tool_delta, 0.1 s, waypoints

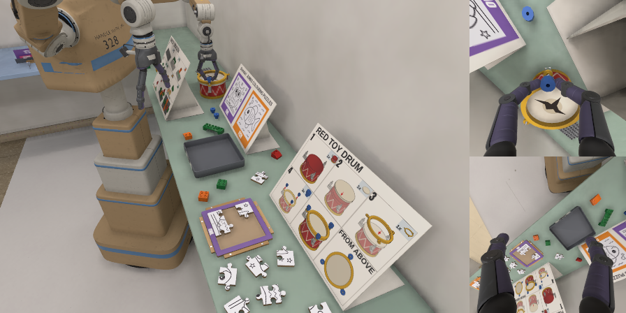R -255 426 845, 0 100 0, 36 0 93, 126, tips 0 -74 146, 0 74 147. L -141 635 1425, 0 100 0, -99 0 17, 19, tips 0 19 146, 0 -17 146. Base. Camera 765, -1 63 78, 100 2 0

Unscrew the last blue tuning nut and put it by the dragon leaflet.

R500499501500501499500t500500500i500500500 L537494483499500511486t500488495i500518492
